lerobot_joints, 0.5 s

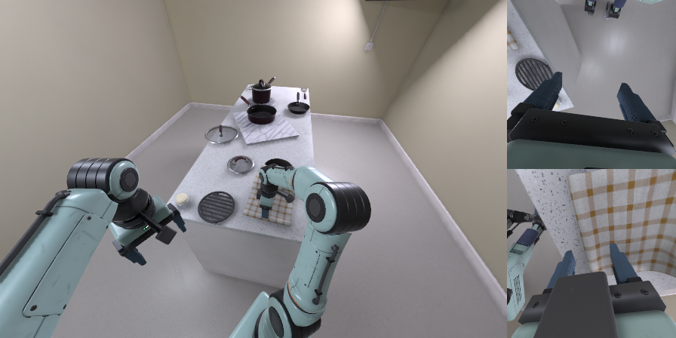R joints 23 -2 -10 116 -19 52 -50, 244 -414 971, 0 -1 -100, 44 -90 1, 61. L joints -49 21 1 73 -17 98 49, 294 -43 1209, 0 0 -100, 0 100 0, 94. Torso joints 332. Camera 10 -61 1623, 48 -54 -69, -75 -67 0
{"right_j1.pos": 22.6, "right_j2.pos": -2.1, "right_j3.pos": -10.3, "right_j4.pos": 116.3, "right_j5.pos": -18.8, "right_j6.pos": 51.9, "right_j7.pos": -50.0, "right_grip.pos": 65, "left_j1.pos": -49.0, "left_j2.pos": 20.8, "left_j3.pos": 1.1, "left_j4.pos": 73.1, "left_j5.pos": -17.1, "left_j6.pos": 98.3, "left_j7.pos": 48.6, "left_grip.pos": 100, "t1.pos": 332.2}

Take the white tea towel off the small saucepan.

{"right_j1.pos": 24.3, "right_j2.pos": 2.6, "right_j3.pos": -12.2, "right_j4.pos": 120.1, "right_j5.pos": -19.1, "right_j6.pos": 42.6, "right_j7.pos": -50.9, "right_grip.pos": 65, "left_j1.pos": -49.0, "left_j2.pos": 20.8, "left_j3.pos": 1.1, "left_j4.pos": 73.1, "left_j5.pos": -17.1, "left_j6.pos": 98.3, "left_j7.pos": 48.6, "left_grip.pos": 100, "t1.pos": 332.2}
